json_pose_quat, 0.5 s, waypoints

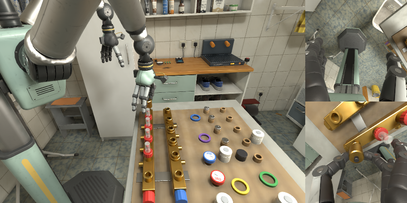R 363 -352 133, 1 0 -100, -96 -28 -1, 26, tips 0 -22 144, 23 77 145, 0 21 146, -23 78 145. L 408 -47 239, 0 0 -100, 0 -100 0, 126, tips 0 76 145, 23 -74 147, 0 -74 147, -23 -74 147. Base. Camera -35 -788 482, 60 61 -52, 70 -72 -4
{"right": {"position": [0.363, -0.352, 0.133], "rotation": [0.004, -0.801, 0.598, -0.002], "gripper": 0.026, "thumb": [0.000, -0.022, 0.144], "index": [0.023, 0.077, 0.145], "middle": [0.000, 0.021, 0.146], "ring": [-0.023, 0.078, 0.145]}, "left": {"position": [0.408, -0.047, 0.239], "rotation": [0.001, -1.000, 0.000, 0.001], "gripper": 0.126, "thumb": [0.000, 0.076, 0.145], "index": [0.023, -0.074, 0.147], "middle": [0.000, -0.074, 0.147], "ring": [-0.023, -0.074, 0.147]}, "base": [0.000, 0.000, 0.000]}

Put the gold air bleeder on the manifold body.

{"right": {"position": [0.364, -0.351, 0.122], "rotation": [0.003, -0.802, 0.597, -0.004], "gripper": 0.011, "thumb": [0.000, 0.000, 0.135], "index": [0.023, 0.078, 0.145], "middle": [0.000, -0.012, 0.130]}}
